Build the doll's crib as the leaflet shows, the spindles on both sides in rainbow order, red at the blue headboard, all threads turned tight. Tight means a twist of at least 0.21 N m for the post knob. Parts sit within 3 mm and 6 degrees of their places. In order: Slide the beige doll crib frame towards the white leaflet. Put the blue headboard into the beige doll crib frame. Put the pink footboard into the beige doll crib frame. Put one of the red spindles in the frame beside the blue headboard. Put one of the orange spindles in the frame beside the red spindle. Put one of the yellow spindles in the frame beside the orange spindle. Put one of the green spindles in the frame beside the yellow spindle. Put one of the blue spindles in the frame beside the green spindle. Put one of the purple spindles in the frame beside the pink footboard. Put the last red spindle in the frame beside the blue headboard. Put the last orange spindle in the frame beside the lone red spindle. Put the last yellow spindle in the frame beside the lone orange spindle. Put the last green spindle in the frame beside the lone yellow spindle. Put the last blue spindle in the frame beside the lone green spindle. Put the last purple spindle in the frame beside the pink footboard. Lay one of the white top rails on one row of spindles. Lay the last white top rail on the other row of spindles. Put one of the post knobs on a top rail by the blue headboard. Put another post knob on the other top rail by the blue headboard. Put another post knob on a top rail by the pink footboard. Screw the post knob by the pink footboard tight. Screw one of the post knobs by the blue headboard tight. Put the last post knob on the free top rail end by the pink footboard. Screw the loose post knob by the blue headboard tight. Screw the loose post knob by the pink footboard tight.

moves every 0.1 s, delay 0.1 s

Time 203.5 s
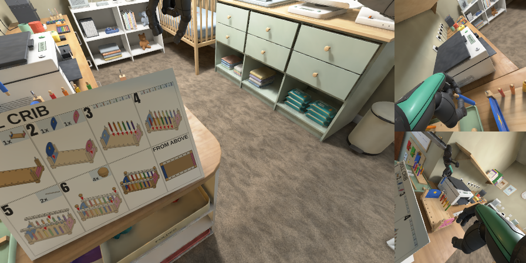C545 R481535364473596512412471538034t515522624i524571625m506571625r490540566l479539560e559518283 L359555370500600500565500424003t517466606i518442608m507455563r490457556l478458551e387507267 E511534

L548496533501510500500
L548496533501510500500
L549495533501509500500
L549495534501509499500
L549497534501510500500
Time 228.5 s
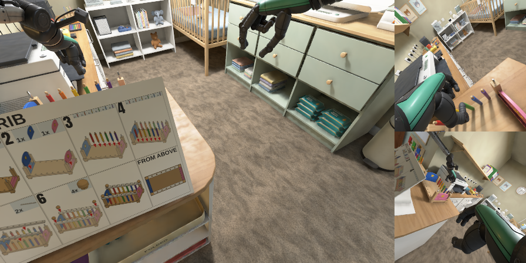C545 R534545367474595514415470544034t515522624i524571625m506571625r490540566l479539560e592526274 L398573390505600503541501409016t517475606i517431607m507457574r490461565l479462559e398506281 E511534

L454501465498482501500
L453502465498482501500
L453501465498482500500
L452502465498482500500e486498477
L453501465499482501500
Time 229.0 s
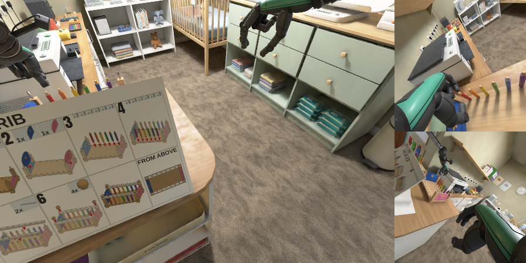C545 R534545367474595514415470544034t515522624i524571625m506571625r490540566l479539560e592526274 L375573373504600503567499426016t517475606i517431607m507457574r490460566l479461560e389504269 E511534

L453501465499482501500
L453501465498482501500
L452501465498482501500
L452500465498482501500e494499485
L452500465499482501500e496498488
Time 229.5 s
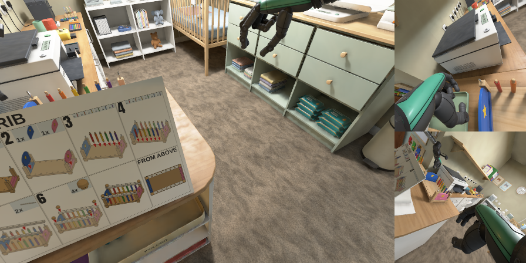C545 R534545366474595514415470544034t515522624i524571625m506571625r490540566l479539560e592526274 L352574356502600502587499450016t517475606i517431607m507457574r490460566l479461560e384505259 E511534

L452499465499482501500e497498490
L453500465498482501500e497501492
L454500466498483501500e497502494
L459501470499484501500
L465500475499487501500
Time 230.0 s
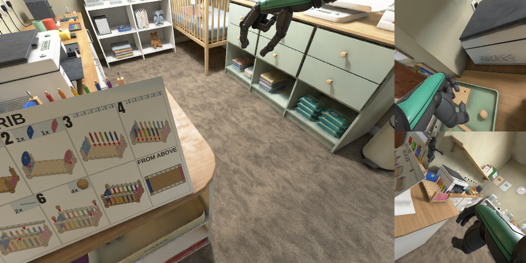C545 R534545366474595514415470544034t515522624i524571625m506571625r490540566l479539560e592526274 L326574337501600501598500481016t517475606i517431607m507457574r490460566l479461560e382505254 E511534

L474500481499490501500
L483500487499493500500
L491500492
hold
L499499499500500501500
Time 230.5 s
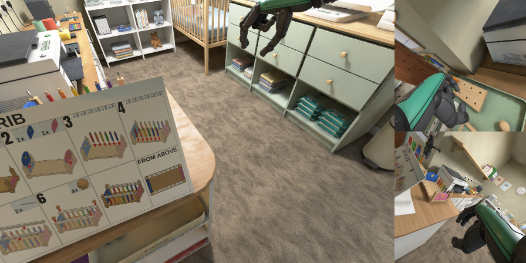C545 R534545366474595514415470544034t515522624i524571625m506571625r490540566l479539560e592526274 L318574331501600500600499492016t517475606i517431607m507457574r490460566l479461560e381507254 E511534

hold
hold
hold
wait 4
B499501500
B495506500
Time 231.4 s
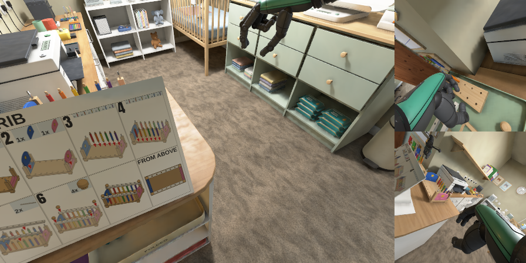C545 R534545366474595514415470544034t515522624i524571625m506571625r490540566l479539560e592526274 L318574331500600500600500492016t517475606i517431607m507457574r490460566l479461560e381507254 E511534

B489513500
B483520499
B478526499
R497498498 B474531499
B471535500
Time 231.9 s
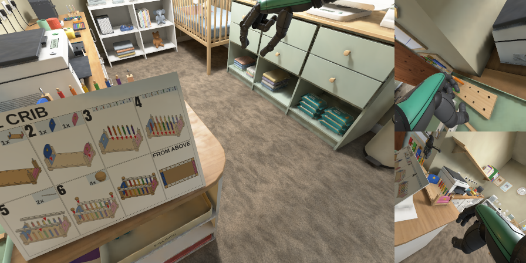C545 R534545366474595514415470544034t515522624i524571625m506571625r490540566l479539560e594526276 L318574331500600500600500492016t517475606i517431607m507457574r490460566l479461560e383507255 E511534

B468538499
B466539499
B466539499
B468538500
B470536499
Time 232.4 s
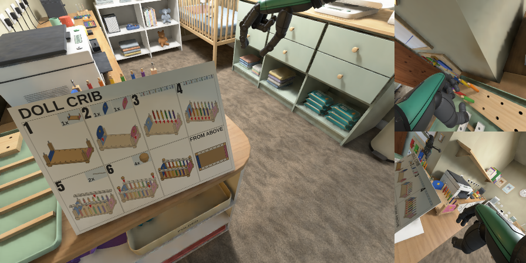C545 R534545367474595514415470544034t515522624i524571625m506571625r490540566l479539560e594526276 L318574331500600500600500492016t517475606i517431607m507457574r490460566l479461560e383507256 E511534

B473532499
B477527499
B483521500
B488514500
B494507500
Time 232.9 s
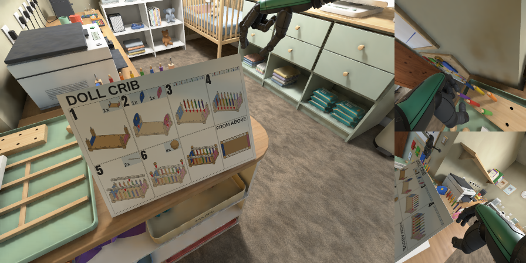C545 R534545367474596514415470544034t515522624i524571625m506571625r490540566l479539560e593526275 L318574331500600500600500492016t517475606i517431607m507457574r490460566l479461560e382507255 E511534

hold
hold
hold
hold
hold
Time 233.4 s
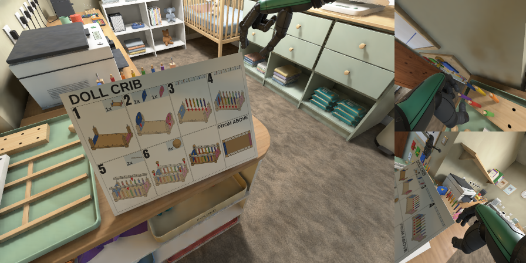C545 R534545366474595514415470544034t515522624i524571625m506571625r490540566l479539560e592526274 L318574331500600500600500492016t517475606i517431607m507457574r490460566l479461560e381507254 E511534

hold
hold
R501491500 L501508499
R500481501 L500518498500499500500
R499475501 L499524498
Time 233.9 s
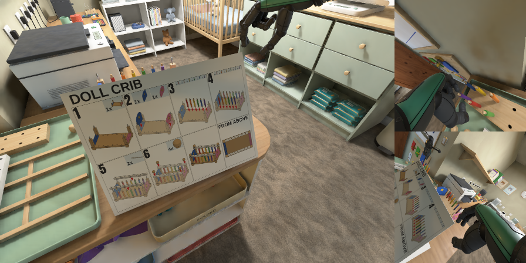C545 R534540367474595514415470544034t515522624i524571625m506571625r490540566l479539560e591525275 L318578331500600500600500493016t517475606i517431607m507457574r490460566l479461560e380508254 E511534

R498478501500499500500 L499522499
R500483500 L500516500
R501489500 L501509500
R501495500 L501504500
R500497500
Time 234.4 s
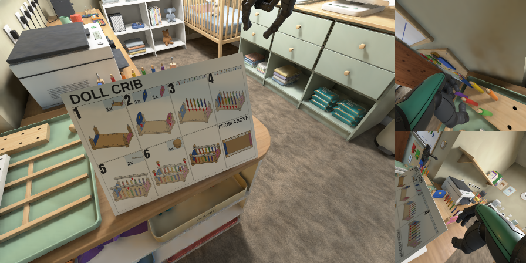C545 R534534367473595514415470543034t515522624i524571625m506571625r490540566l479539560e588522276 L318585331500600500600500493016t517475606i517431607m507457574r490460566l479461560e380511255 E511534

L500501500
hold
hold
hold
L500507498
L500515497
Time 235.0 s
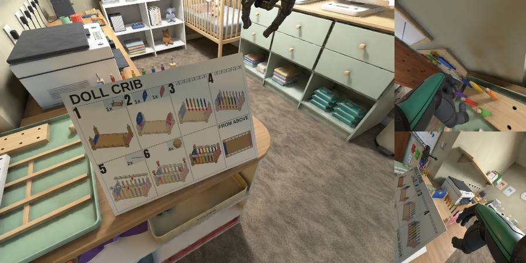C545 R534534367473595514415470543034t515522624i524571625m506571625r490540566l479539560e588521276 L318585330500600500600500493016t517475606i517431607m507457574r490460566l479461560e379511255 E511534

L500521498
L500519499
L500514500
L501508500
L500504500
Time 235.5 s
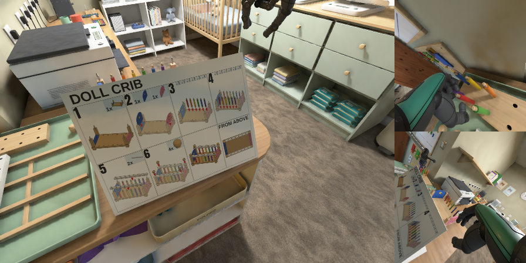C545 R534534367474595514415470543034t515522624i524571625m506571625r490540566l479539560e588521276 L318593330500600500600500493016t517475606i517431607m507457574r490460566l479461560e379515256 E511534

hold
hold
L500500500
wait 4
L500500499
hold
hold
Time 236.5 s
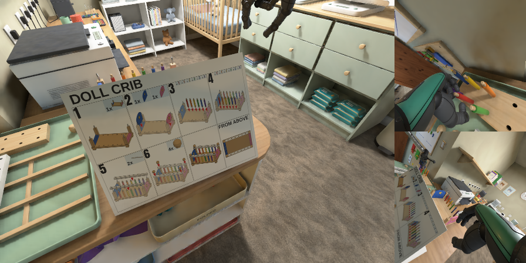C545 R534534367474595514415470543034t515522624i524571625m506571625r490540566l479539560e588522276 L318594330500600500600500493016t517475606i517431607m507457574r490460566l479461560e378516256 E511534

hold
Lt500495500i500505500
hold
Li500505501
Lt500498500i500505500
Lt500498500i500505500
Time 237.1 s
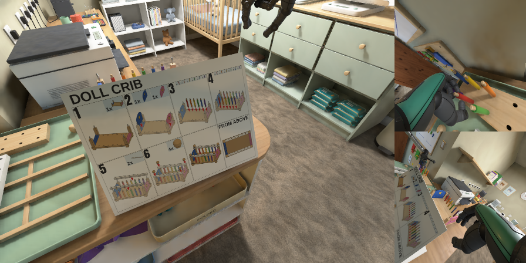C545 R534534367474595514415470543034t515522624i524571625m506571625r490540566l479539560e588521276 L318594330500600500600500493007t517470607i518439608m507457574r490460566l479461560e378516256 E511534

Lt500498500i501505500
Lt500497500i500505500
Lt500496500i500505500
Lt500500499i500501499
Lt501498498i501503498m500500499r500500499l500500499
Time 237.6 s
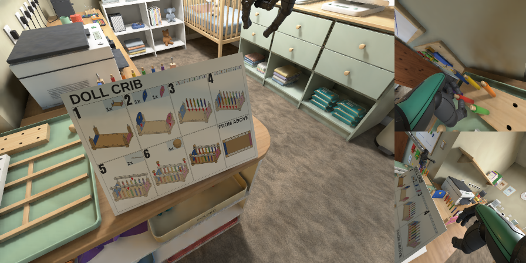C545 R534534367473595514415470543034t515522624i524571625m506571625r490540566l479539560e588522276 L318594330500600500600500493004t517468607i518442609m507457574r490460566l479461560e378516256 E511534

Lt501495497i501505496m500500497r500500497l500500497
Lt501495498l501500497
Lt500495498i501506497m500500497r500500497
Lm500500497r500500497l501499498
Lm500500497l500500498
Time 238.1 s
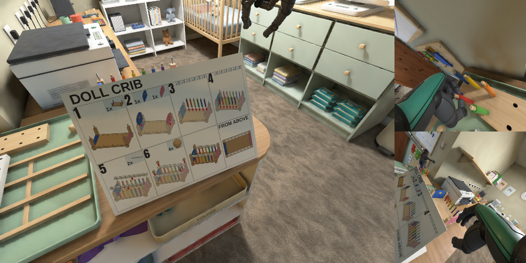C545 R534534367474595514415470543034t515522624i524571625m506571625r490540566l479539560e588522276 L318594330500600500600500493002t518467606i518442608m507456570r490460562l479460556e378516256 E511534

Li501507497m500500497r500500497l500500498
Lm500500497l500500498
L500499500m500500497r500499497l500499498
L500495500e502495501
L500490500m500500497r500499498l500499498
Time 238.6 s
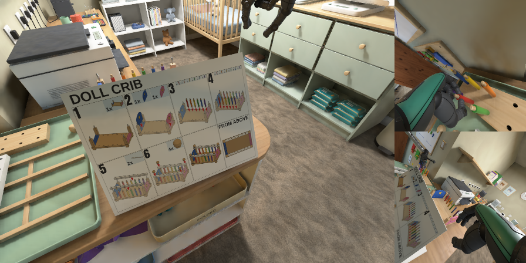C545 R534534367474595514415470543034t515522624i524571625m506571625r490540566l479539560e588521276 L318594330500600500600500493002t518467606i518442608m507456565r490459558l479459553e379515256 E511534

L500481499
L501472499
L500458500m500499499r499499499l500499499
L501448500
L504442501500502500500e508477493
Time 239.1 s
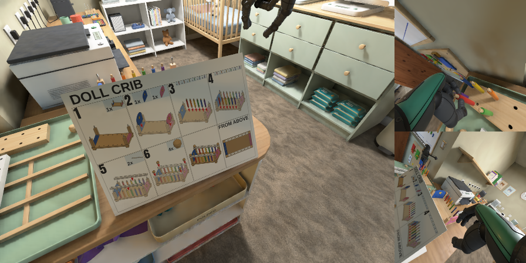C545 R534534367474595514415470543034t515522624i524571625m506571625r490540566l479539560e588522276 L318578330500600500600500493003t518466606i518443608m507456562r490458556l478458551e380508254 E511534

L510444503500504500500e509477493
L524456508500509500500e508478490
L538470514500515499500e507481488
L546484518499518500500
L549493519499519500500
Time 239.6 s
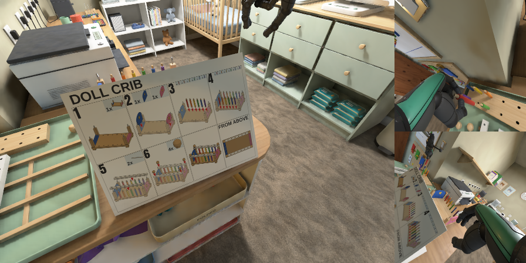C545 R534534367474595514415470543034t515522624i524571625m506571625r490540566l479539560e588521276 L334558336499600500596501471003t518466606i518443608m507455562r490458556l478458551e385497249 E511534

L550496519500520500500
L550497518500520499500
L549497518500520499500
L549497519500520499500e502497499
L549497519500520500500
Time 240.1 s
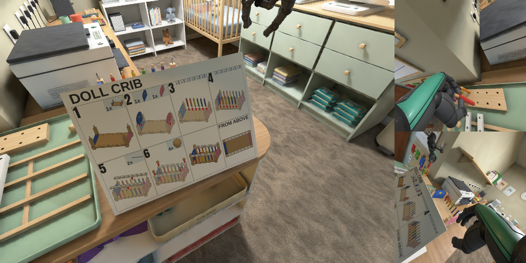C545 R534534367474595514415470543034t515522624i524571625m506571625r490540566l479539560e588521276 L356557344500600499582500443003t518466606i518443608m507455562r490458556l478458551e386495246 E511534

L550496519501519500500
L550497518501519499500
L549497518500520499500
L548497518500520500500e501502510
L549496519500520500500e502500512
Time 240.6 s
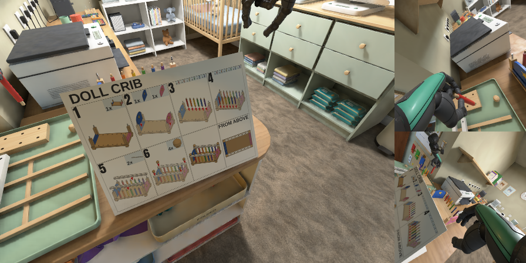C545 R534534367474595514415470543034t515522624i524571625m506571625r490540566l479539560e588521276 L383555354499600500556500417003t518466606i518443608m507455562r490458556l478458551e386495249 E511534

L550496518500519499500e503501514
L550496518500519499500e504502516
L549497518501519499500e506502518
L549496519501520500500
L549496519501520500500
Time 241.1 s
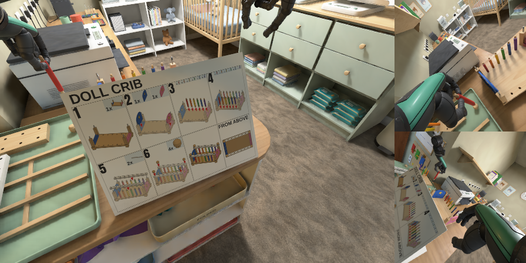C545 R534534367474595514415470543034t515522624i524571625m506571625r490540566l479539560e588521276 L406554363499600500528500404003t518466606i518443608m507455562r490458556l478458551e389495257 E511534

L548497519501520500500
L548501519501519499500
L546509517500518499500
L536526514500514499500
L524543510501510500500
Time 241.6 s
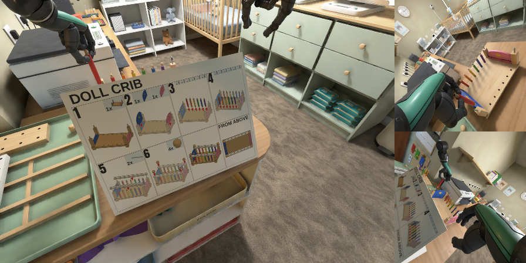C545 R534534367474595514415470543034t515522624i524571625m506571625r490540566l479539560e588521276 L430560372499600499495499400003t518466606i518443608m507455562r490458556l478458551e395496270 E511534

L511553505501505500500t499497498i501507495r500499500e506508516
L503553502
L499547500
L500538499
L500525499
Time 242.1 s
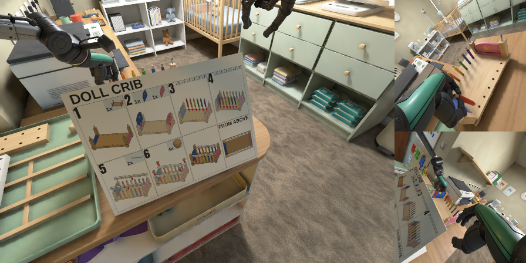C545 R534534367474595514415470543034t515522624i524571625m506571625r490540566l479539560e588521276 L432582372500600500492500400003t517466606i518443608m507455562r490457556l478458551e398500277 E511534

L499515500
L499507500
L499503500
L500501500
hold
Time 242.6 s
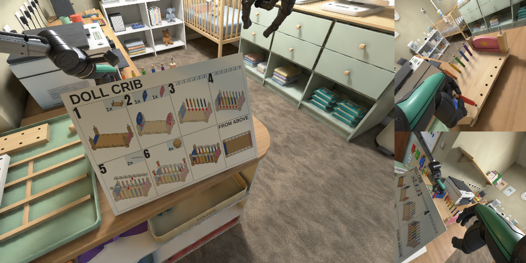C545 R534534367474595514415470543034t515522624i524571625m506571625r490540566l479539560e588521276 L432587373500600500492500400003t517466606i518443608m507455562r490457556l478458551e398501278 E511534

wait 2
L499501499
L499503499
L499504499
L499504500
L500504500
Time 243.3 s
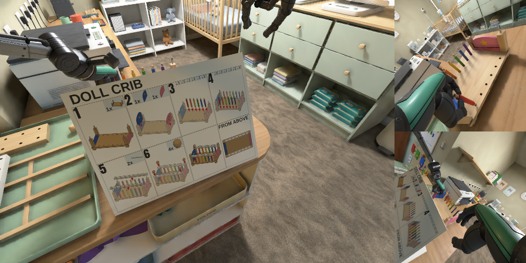C545 R534534367474595514415470543034t515522624i524571625m506571625r490540566l479539560e588521276 L431588372500600500492500400003t517466606i518443608m507455562r490457556l478458551e398502278 E511534

L500504500
L500504499
L500504499
L500503500
hold
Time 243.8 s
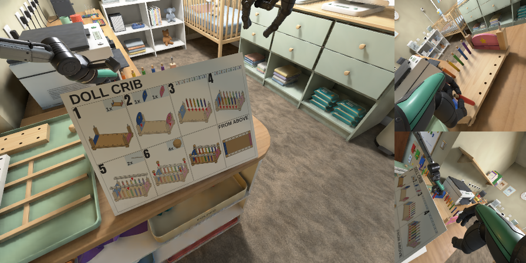C545 R534534367474595514415470543034t515522624i524571625m506571625r490540566l479539560e588522276 L431590372500600500492500400003t517466606i518443608m507455562r490457556l478458551e399502279 E511534

L500500500
hold
hold
L500502500
L500504500
L500506500
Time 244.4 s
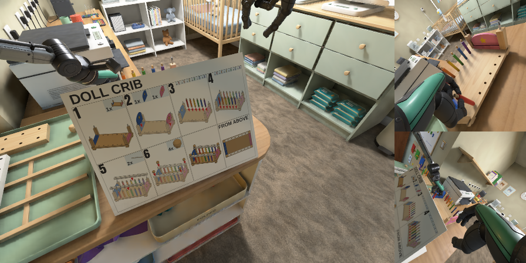C545 R534534367474595514415470543034t515522624i524571625m506571625r490540566l479539560e588522276 L431591372500600500492500400003t517466606i518443608m507455562r490457556l478458551e399503280 E511534

L500505500
L500503500
L500502499
hold
hold
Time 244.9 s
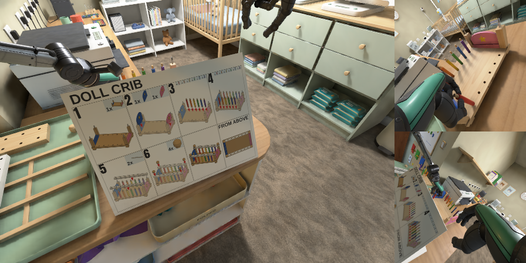C545 R534534367473595514415470543034t515522624i524571625m506571625r490540566l479539560e588522276 L431593373500600500492500400003t517466606i518442608m507455562r490457556l478458551e399503280 E511534

L500502500
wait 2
Lt500499500i501504498
Lt499500500i500501500
Lt500501500i500499500
Lt500502500i500498500
Lt500503500i500497500
